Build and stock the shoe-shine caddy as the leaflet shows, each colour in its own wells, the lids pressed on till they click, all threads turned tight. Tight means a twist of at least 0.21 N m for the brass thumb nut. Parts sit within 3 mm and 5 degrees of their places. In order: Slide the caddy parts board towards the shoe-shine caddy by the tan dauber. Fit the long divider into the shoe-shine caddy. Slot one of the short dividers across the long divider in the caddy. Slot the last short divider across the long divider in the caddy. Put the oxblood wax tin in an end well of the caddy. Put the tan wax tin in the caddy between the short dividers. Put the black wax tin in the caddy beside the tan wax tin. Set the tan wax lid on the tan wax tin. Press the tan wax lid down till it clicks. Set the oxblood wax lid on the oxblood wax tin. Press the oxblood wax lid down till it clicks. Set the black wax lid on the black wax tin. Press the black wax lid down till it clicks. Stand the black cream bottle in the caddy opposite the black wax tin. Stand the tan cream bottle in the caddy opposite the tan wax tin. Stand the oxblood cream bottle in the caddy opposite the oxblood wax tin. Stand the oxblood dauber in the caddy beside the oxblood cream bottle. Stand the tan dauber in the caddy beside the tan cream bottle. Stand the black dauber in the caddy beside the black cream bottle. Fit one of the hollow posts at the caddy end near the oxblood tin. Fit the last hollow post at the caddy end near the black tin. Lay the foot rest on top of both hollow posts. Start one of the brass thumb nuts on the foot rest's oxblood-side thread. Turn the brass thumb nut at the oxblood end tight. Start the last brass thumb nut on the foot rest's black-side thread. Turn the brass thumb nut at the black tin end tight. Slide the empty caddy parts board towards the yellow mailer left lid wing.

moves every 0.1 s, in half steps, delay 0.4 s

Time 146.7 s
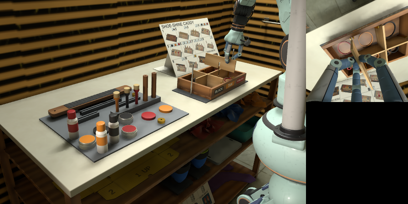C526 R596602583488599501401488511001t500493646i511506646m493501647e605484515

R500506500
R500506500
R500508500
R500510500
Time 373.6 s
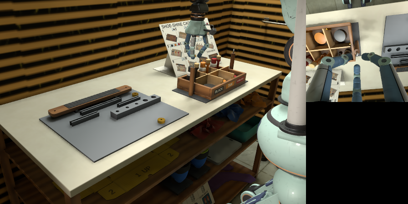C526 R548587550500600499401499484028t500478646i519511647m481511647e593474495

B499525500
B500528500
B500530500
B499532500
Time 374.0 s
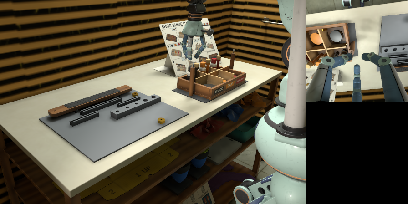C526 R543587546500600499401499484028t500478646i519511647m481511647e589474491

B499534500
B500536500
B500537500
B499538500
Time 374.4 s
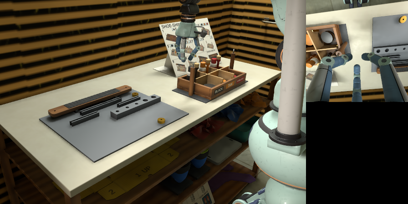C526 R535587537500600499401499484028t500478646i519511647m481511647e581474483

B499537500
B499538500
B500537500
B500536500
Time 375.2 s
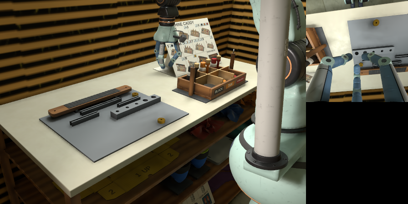C526 R512587514500600499401499484028t500478646i519511647m481511647e558474460

B500524500
B500520500
B500517500
B499513500
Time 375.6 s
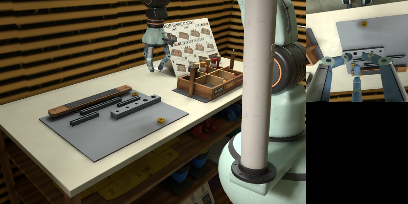C526 R502587504500600499401500484028t500478646i519511647m481511647e548474450

B499509500
B500505500
hold
hold
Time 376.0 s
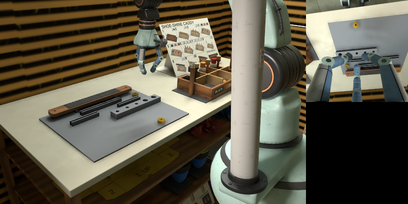C526 R496587498500600499401500484028t500478646i519511647m481511647e542474443

hold
hold
hold
hold
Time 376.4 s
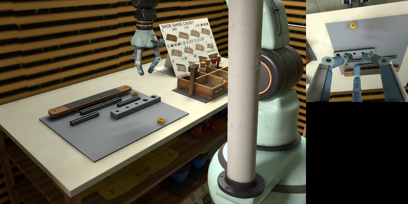C526 R494587495500600499401500484028t500478646i519511647m481511647e540474441

hold
R486500507500504500500t500489501i510506500m491505500
R470502514500510500500t500477501i520512500m480511500
R459514518500518500500t500475500i522513500m478512500
R455524521500522500500
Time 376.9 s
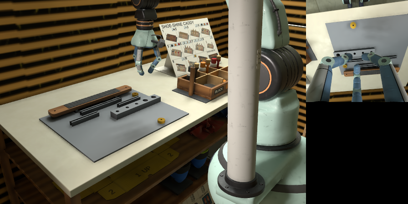C526 R494587496500600499401499484028t500478646i519511647m481511647e540474441

R454528523500524500500
R452530523502524500500
R452532523502524500500
R452530525500524500500
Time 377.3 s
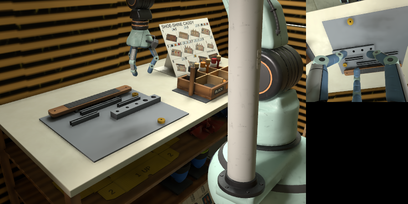C526 R489588498500600499400500491064t500459647i534520647m466519647e536476444

R452530525500524502500
R452530523502524502500
R452530523502524500500
R452530523502524500500
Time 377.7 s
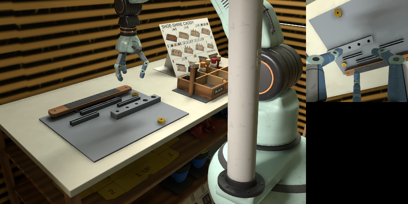C526 R478594503500600499400500510081t500452646i542524647m458524647e528484451

R452532523502524500500
R452530523500524500500
R454530523500524500500
R452530523502524502500
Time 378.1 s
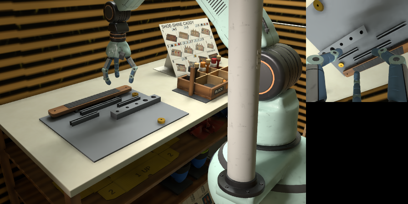C526 R468601508500600499404500528081t500452646i542524647m458524647e520493456

R452530523502524502500
R452530523502524500500
R452532523500524500500
R454530523500522500500
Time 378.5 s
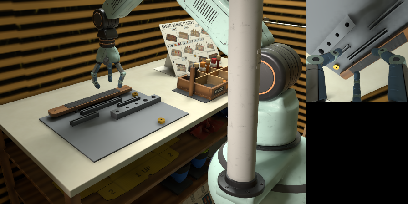C526 R457608514501600500411501545081t500452646i542524647m458524647e513504461

R457528522502520500500
R463524519502516500500
R473518513
R482512509
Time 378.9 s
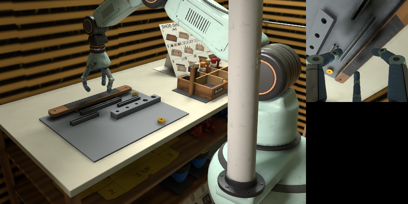C526 R447615519501600500421500561081t500452646i542524647m458524647e506517465

hold
hold
R500498502
R500500502
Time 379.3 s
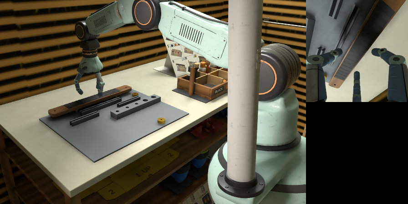C526 R439620523501600500428500570081t500452646i542524647m458524647e501532467

hold
hold
hold
R500510498
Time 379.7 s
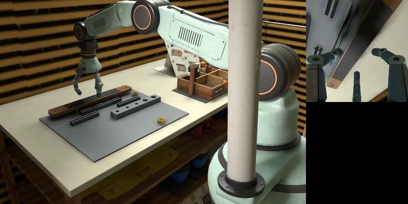C526 R438620523501600501428500569081t500452646i542524647m458524647e501534468

R500522498
R500528498
R500528500
R500524500
R500516500
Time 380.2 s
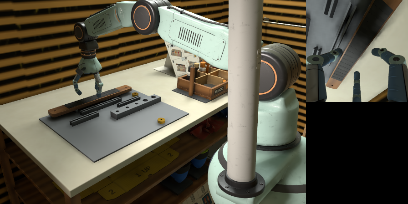C526 R438621523501600501428500569081t500452646i542524647m458524647e500535468

hold
R500502500
Rt500505500i496497500m505498500
hold
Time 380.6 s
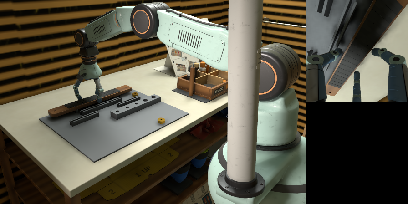C526 R438627523501600501428500569081t500452646i542524647m458524647e500538468

Rt500505500i496497500
Rt500505500i496498500m505497500
Rt500499500i496498500m505497500
Rt500499500i496498500
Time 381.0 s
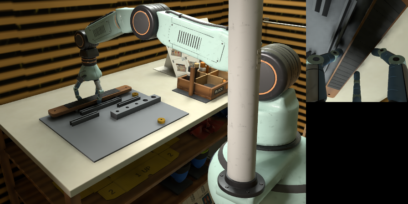C526 R438628523501600501428500569080t500452646i542524647m459523647e500538468

Ri496497500m500500499
Ri496497500m499500500
Ri496497500
Ri496497500
